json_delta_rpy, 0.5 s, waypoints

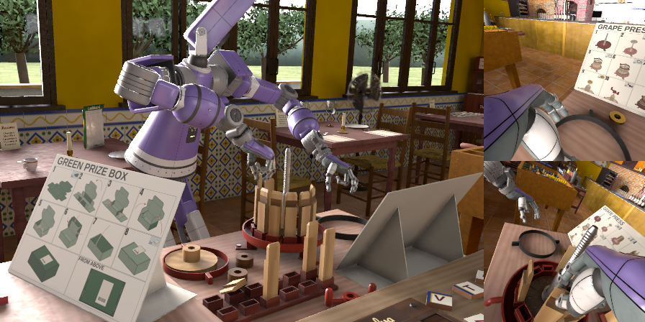R 399 -91 236, -10 14 -99, 77 64 1, 2, tips 15 39 124, 25 55 125, 5 56 125, -10 34 65. L 502 298 133, 29 -50 -82, -87 -50 0, 68, tips 15 -5 125, 24 -88 125, 6 -88 125, -10 -41 65. Base. Camera 1192 -1328 616, -56 80 -22, 82 58 3

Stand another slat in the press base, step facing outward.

{"right": {"position": {"x": -0.7, "y": -0.3, "z": -3.1}, "rotation": {"roll": 0.1, "pitch": -0.4, "yaw": -0.2}, "grip": 0.00, "thumb": {"thumb_x": 6.5, "thumb_y": 40.0, "thumb_z": -23.5}, "index": {"index_x": -5.5, "index_y": -18.9, "index_z": -9.3}, "middle": {"middle_x": -0.1, "middle_y": -20.8, "middle_z": -12.0}, "ring": {"ring_x": 0.0, "ring_y": 0.0, "ring_z": 0.1}}, "left": {"position": {"x": -0.1, "y": -0.1, "z": 0.1}, "thumb": {"thumb_x": 0.1, "thumb_y": 0.4, "thumb_z": 0.0}, "index": {"index_x": 0.0, "index_y": -0.2, "index_z": 0.0}, "middle": {"middle_x": -0.1, "middle_y": -0.5, "middle_z": 0.0}, "ring": {"ring_x": 0.0, "ring_y": 0.0, "ring_z": -0.3}}}
